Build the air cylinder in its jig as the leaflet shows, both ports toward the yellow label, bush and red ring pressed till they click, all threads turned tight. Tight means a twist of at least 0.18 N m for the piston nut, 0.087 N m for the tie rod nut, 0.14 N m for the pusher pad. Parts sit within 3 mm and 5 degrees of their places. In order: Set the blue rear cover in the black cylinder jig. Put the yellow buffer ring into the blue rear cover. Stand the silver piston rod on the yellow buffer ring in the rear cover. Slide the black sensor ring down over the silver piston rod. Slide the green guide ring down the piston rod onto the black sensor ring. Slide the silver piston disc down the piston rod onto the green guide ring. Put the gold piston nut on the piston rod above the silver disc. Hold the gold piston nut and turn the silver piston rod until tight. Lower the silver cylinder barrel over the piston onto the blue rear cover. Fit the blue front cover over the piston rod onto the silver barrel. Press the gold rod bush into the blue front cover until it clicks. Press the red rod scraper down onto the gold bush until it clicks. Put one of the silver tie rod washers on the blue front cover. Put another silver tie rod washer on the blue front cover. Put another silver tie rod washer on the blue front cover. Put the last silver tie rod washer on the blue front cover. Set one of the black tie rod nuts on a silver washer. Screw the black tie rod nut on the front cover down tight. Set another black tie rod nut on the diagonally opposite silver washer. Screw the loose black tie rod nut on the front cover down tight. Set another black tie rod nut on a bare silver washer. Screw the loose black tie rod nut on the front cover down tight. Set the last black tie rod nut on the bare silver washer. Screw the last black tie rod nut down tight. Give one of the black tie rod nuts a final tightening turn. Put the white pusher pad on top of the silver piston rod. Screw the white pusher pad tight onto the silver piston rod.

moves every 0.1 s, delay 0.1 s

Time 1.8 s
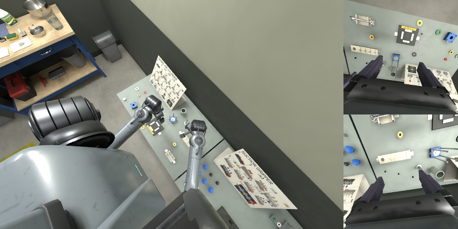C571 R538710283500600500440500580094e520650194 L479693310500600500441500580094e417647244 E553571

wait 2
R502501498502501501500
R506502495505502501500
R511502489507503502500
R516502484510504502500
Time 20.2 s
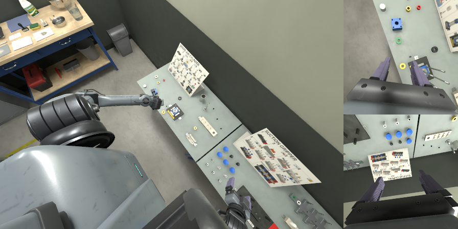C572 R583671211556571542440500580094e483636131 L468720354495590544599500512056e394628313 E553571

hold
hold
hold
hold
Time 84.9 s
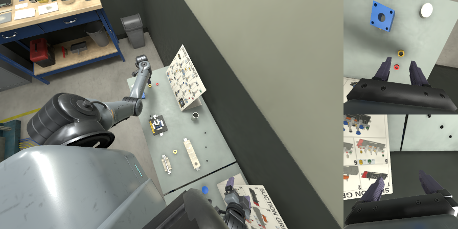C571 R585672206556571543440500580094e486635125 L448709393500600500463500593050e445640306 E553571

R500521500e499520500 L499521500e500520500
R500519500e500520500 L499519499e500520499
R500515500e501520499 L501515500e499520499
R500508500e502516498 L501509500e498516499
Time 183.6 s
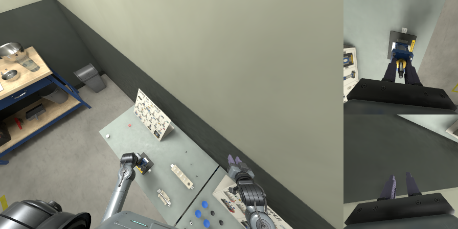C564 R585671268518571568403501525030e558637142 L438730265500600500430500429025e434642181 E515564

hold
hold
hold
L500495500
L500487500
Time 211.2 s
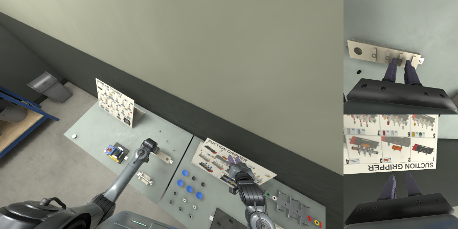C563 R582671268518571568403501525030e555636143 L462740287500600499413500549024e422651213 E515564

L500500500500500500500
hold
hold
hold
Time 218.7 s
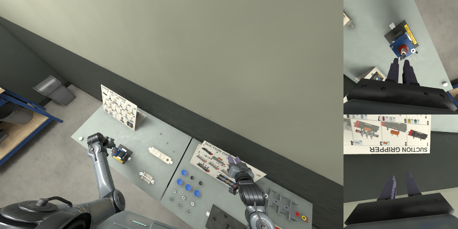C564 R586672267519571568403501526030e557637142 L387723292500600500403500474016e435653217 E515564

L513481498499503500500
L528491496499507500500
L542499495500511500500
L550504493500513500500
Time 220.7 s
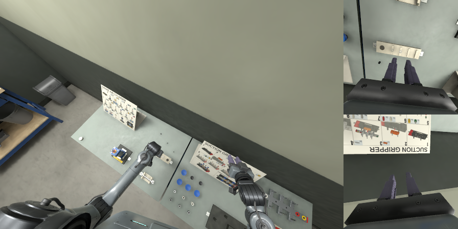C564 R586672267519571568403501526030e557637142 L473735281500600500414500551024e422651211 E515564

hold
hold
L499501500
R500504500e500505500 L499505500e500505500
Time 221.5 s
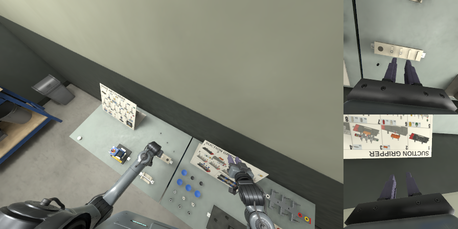C564 R585671264518571568403501525030e557634139 L472734278500600500413500550024e422648208 E515564

R500522500e499520500 L500522500e500521501
R500519500e500520500 L500519500e499520500
R499519500e500520500 L500519500e500520500
R500517500e501520500 L500517500e500520499
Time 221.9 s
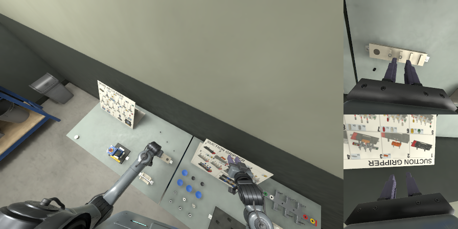C564 R586672265519571568403501526030e557634139 L473734279500600500414500551024e423648210 E515564

R500510500e503517500 L500511500e499517498
hold
hold
hold
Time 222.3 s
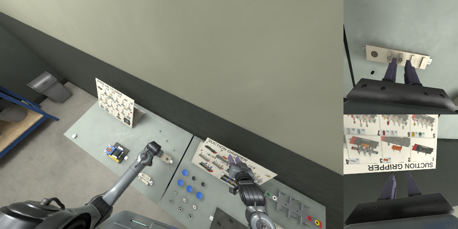C564 R582670268518571568403501525030e555636143 L469733281500600500413500550024e419650211 E515564

hold
L500500500
L500504500
L500511499
L500516499
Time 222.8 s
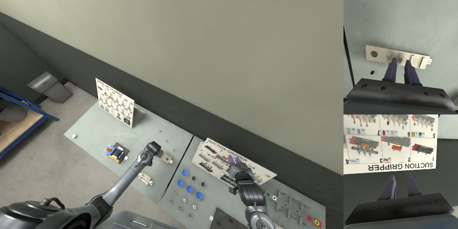C563 R582671268518571568403501525030e555636143 L469734281500600500413500550024e419651211 E515564

L500516500
L500511500
L501505500
hold
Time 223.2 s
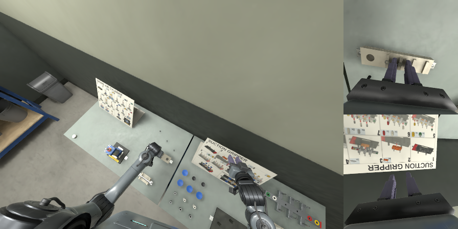C563 R582671268518571568403501525030e555636143 L469740281500600500413500550024e420651213 E515564

L500500500
L500500500500500500485
hold
L500500500
hold
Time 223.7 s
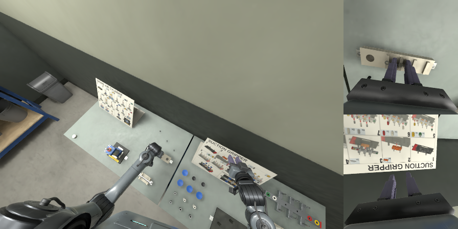C563 R582671268518571568403501525030e555636143 L469741281500600500413500550024e420651213 E515564

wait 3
L500500500500500500497
hold
hold
L499491500
L497482500500498500500
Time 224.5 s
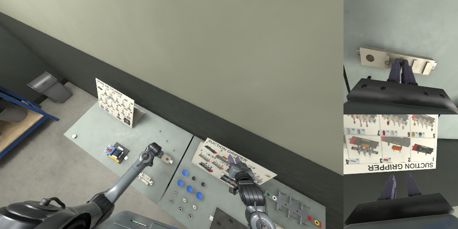C563 R582671268518571568403501525030e555636143 L469741281500600500413500550011e420651213 E515564

L487475501500489500500
L477471501500479500500
L470470502500473500500
L466472502499469500500
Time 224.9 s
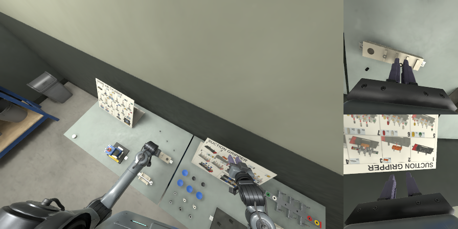C563 R582671268518571568403501525030e555636143 L464730281500600500406500535011e419650206 E515564

L465475503499468500500
L465477503500468500500
L464478503500468500500
L464479502500468501500
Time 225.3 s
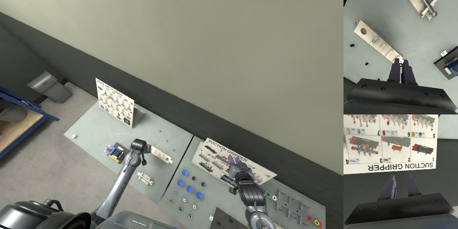C564 R582671268518571568403501525030e556636143 L448719283501600500401501488011e423648197 E515564

L465479502500468501500
L465480503500468501500
L465482503500468500500
L464482503500468500500
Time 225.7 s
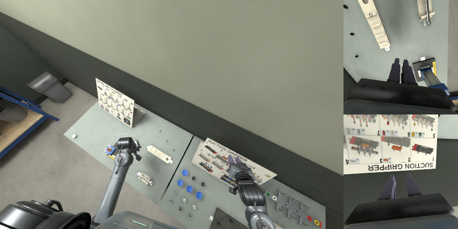C563 R582671268518571568403501525030e555636143 L433709283500600500419500442011e426647194 E515564

L465483502500468501500
L464483503500468501500
L464484503500469500500
L465484503500469500500
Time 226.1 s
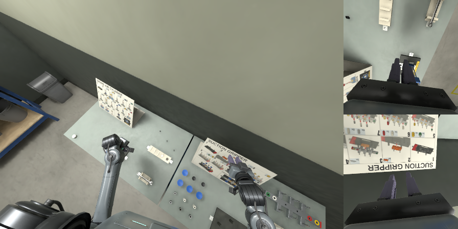C564 R582671268518571568403501525030e555636143 L417702284500600501456501410011e427647195 E515564

L465486503499468500500
L465488503499469501500
L469492502500472501500
L474498501500476500500
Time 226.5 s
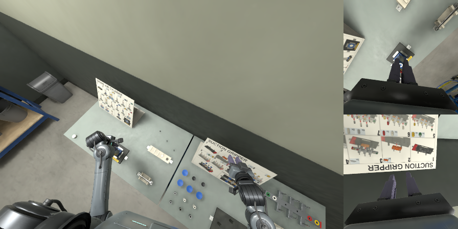C564 R582671268518571568403500525030e555636143 L401695286500600500503500400011e424649201 E515564

L485511501500486500500
L494522501500495500500
L499525500
L500521500
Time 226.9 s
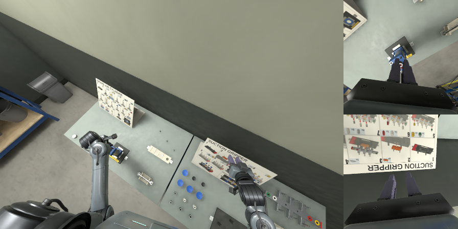C563 R582671268518571568403501525030e555636143 L394699286501600501527500404011e426650205 E515564

L500512500
hold
hold
hold
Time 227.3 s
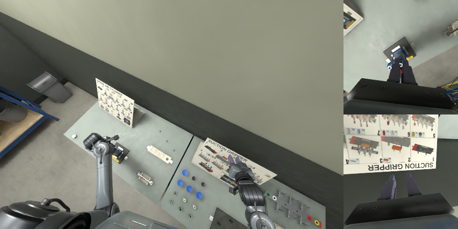C563 R582671268518571568403501525030e555636143 L394705286501600501526500404011e429650206 E515564

L500503500500500501500
L500507500499499501500
L501508500
L500506500
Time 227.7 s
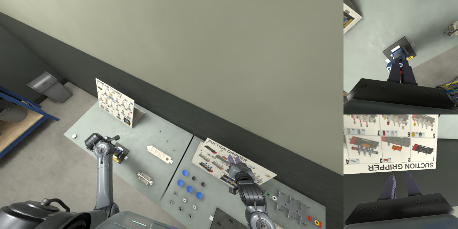C564 R582671268518571568403501525030e555636143 L394707286500600500527500404011e429650206 E515564

L500506500
L500506500
hold
hold
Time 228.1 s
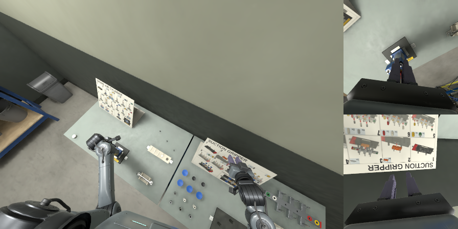C563 R582671268518571568403501525030e555636143 L394710286500600500527500404011e431650207 E515564

hold
L500500500500500500505
hold
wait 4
L500495500
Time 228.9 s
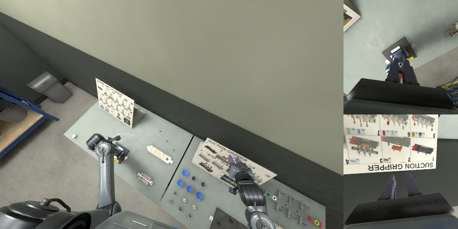C563 R582671268518571568403501525030e555636143 L394710286500600500527500404016e431650207 E515564

L500486500
L499477500
L500470500
L503471500500502500508
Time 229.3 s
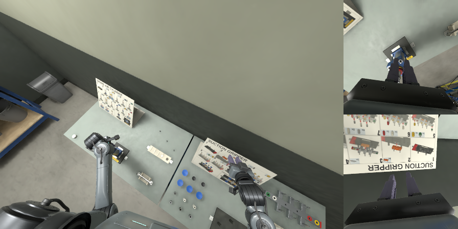C564 R582671268518571568403501525030e555636143 L394704286499600500527500404016e427650205 E515564

L507478499500506500500
L517488498500514499500
L528499497500523499500
L537507497500529500500
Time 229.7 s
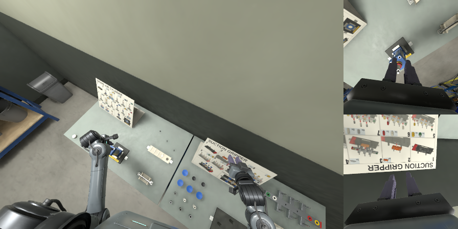C563 R582671268518571568403501525030e556636143 L398694286499600500516500401024e421649201 E515564

L539511496500532500500
L539513496500533500500
L541514496500532499500
L541515496500532499500
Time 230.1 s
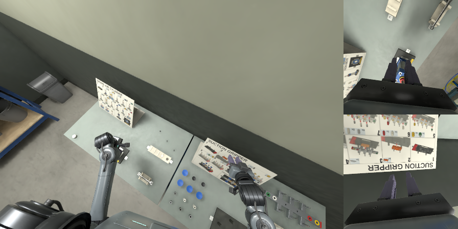C564 R582671268518571568403501525030e555636143 L414698284499600500469500405024e423647196 E515564

L540516496500533500500
L539516496500533500500
L539516496500532499500
L540517496500532499500
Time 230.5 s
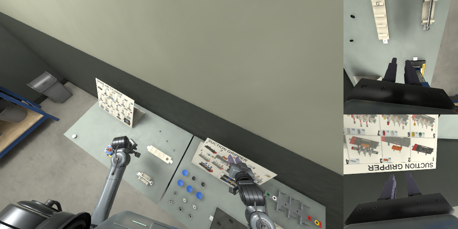C564 R582671268518571568403501525030e555636143 L432705282499600500427499431024e422646193 E515564

L541518496500532499500
L540519496500532500500
L540520497500532500500
L539521497500533499500
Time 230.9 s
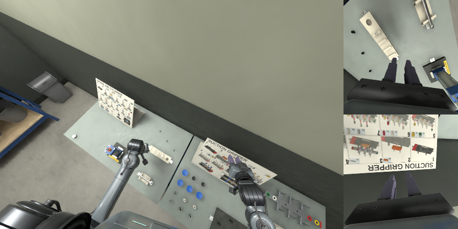C564 R582671268518571568403501525030e555636143 L450713280499600500403499474024e418647197 E515564

L540522496500532499500
L540524496500532499500
L538527497500531499500
L531526497500525499500
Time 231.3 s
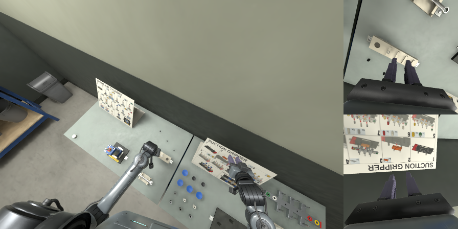C564 R582671268518571568403501525030e555636143 L468723279500600500403500524024e418649206 E515564

L520523498500516499500
L510516499500508500500
L504506500500503500500
hold
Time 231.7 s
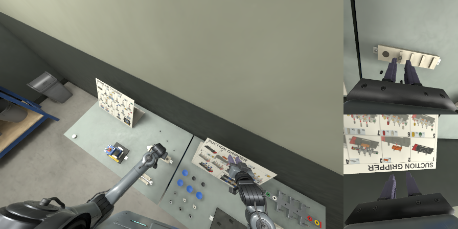C563 R582671268518571568403501525030e555636143 L477733278500600500413500550024e420651214 E515564

L499500500
hold
hold
L500508499
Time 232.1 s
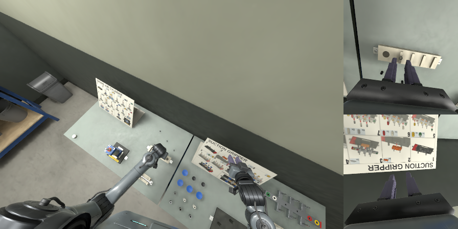C564 R582671268518571568403501525030e555636143 L477734278500600500413500550024e420651214 E515564

L501515499
L501516500
L500513501
L499508500
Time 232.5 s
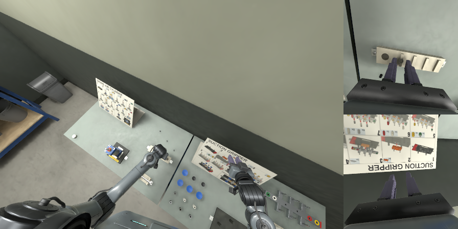C564 R582671268518571568403501525030e555636143 L478739278500600500413500550024e421651215 E515564

hold
L500500500
L500500501500500500485
hold
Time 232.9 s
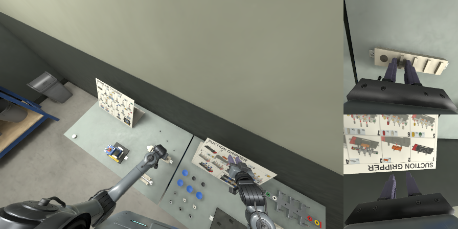C564 R582671268518571568403501525030e555636143 L478741278500600500413500550024e421651216 E515564

hold
hold
hold
hold
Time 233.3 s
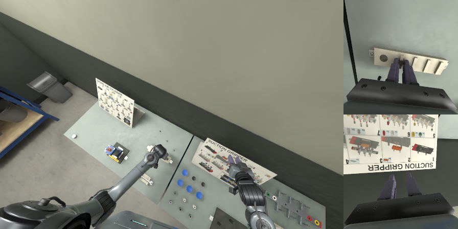C563 R582671268518571568403501525030e555636143 L478741278500600500413500550012e422651216 E515564

hold
hold
L496491499500495500497
L492482499500489500500
L484479499500480500500
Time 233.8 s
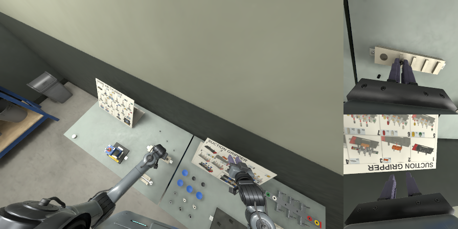C563 R582671268518571568403501525030e555636143 L476738278500600500411500545011e421651215 E515564

L478478500500472500500
L474478500500468500500
L474479499500467500500
L474481499500466500500
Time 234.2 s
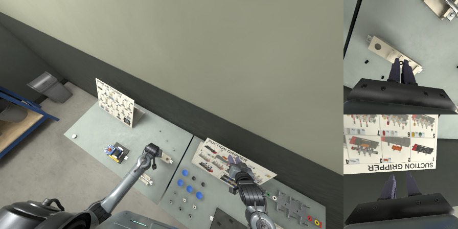C564 R582671268518571568403500525030e556636143 L467728278501600500400501504011e420649205 E515564

L474483500500466501500
L473484500500467501500
L473483500500467500500
L474484499500466500500
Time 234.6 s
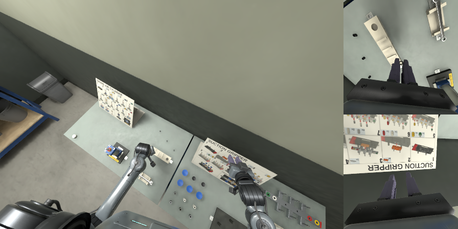C563 R582671268518571568403501525030e556636143 L455720277500600500411500454011e420647197 E515564

L474485499500466501500
L473485500500467501500
L473486500500467500500
L474486499500466500500
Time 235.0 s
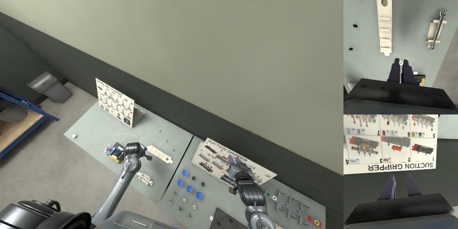C563 R582671268518571568403500525030e555636143 L443713277500600500446500416011e420646193 E515564

L474486499500466501500
L473486500500467501500
L473487500500467500500
L473488499499467500500
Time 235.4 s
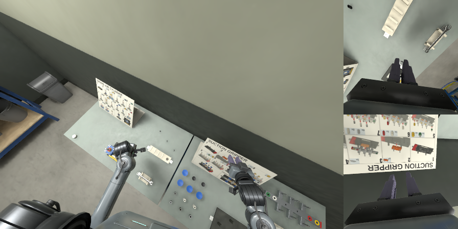C563 R582671268518571568403500525030e555636143 L431707277500600501495501400011e419645191 E515564

L474488499499467500500
L473488500500467501500
L473488500500466501500
L473488500500466500500e491499503
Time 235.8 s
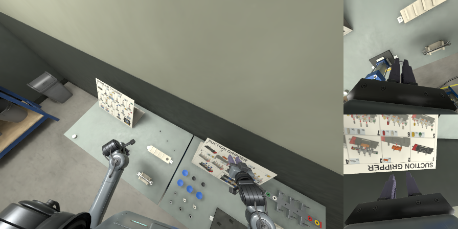C563 R582671268518571568403501525030e555636143 L420702276500600500545500411011e416645192 E515564

L474489500500467500500e493499503
L474490499500467500500e489499504
L473490499500467500500e486499505
L473491500499467500500e485499505
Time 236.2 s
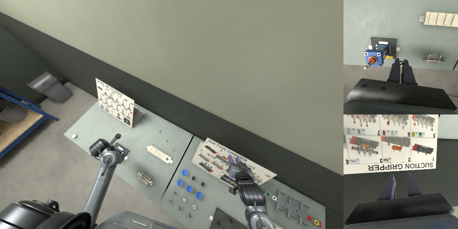C564 R582671268518571568403501525030e555636143 L408697276500600500584500445011e412645193 E515564

L474492500499466500500
L474493500500466500500
L474494499500467501500e494499504
L476498499500470501500e502501504
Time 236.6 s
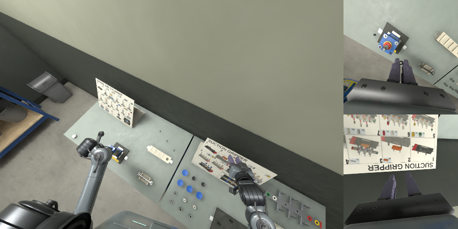C563 R582671268518571568403501525030e555636143 L396693276500600500600500494011e407644196 E515564

L479504500500474500500e506503506
L487515500500484500500e514507508
L494524500500493500500e528510508
L500526500e537510509
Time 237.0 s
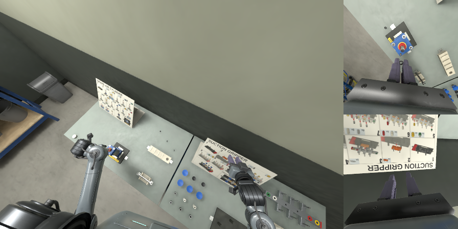C563 R582671268518571568403500525030e555636143 L388697276500600500596500526011e410646198 E515564

L501522500e533506509
L500513500e518503506
Le505501501
hold
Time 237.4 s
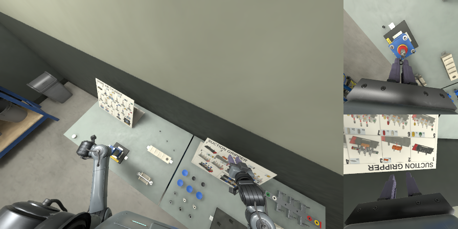C563 R582671268518571568403501525030e555636143 L388705276500600500596500527011e423649202 E515564

hold
L500504500
L500507500499501501500
L500508500
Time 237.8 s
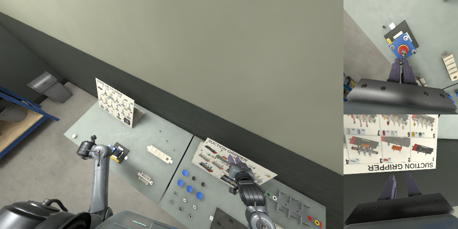C564 R582671268518571568403501525030e556636143 L388706276500600500596500527011e424649202 E515564

L499506500
L500506500
L500506500
L500504500
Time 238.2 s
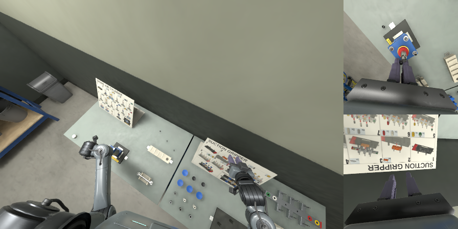C563 R582671268518571568403501525030e556636143 L388709276499600499597501526011e427650204 E515564

hold
hold
L500500500500500500505
hold
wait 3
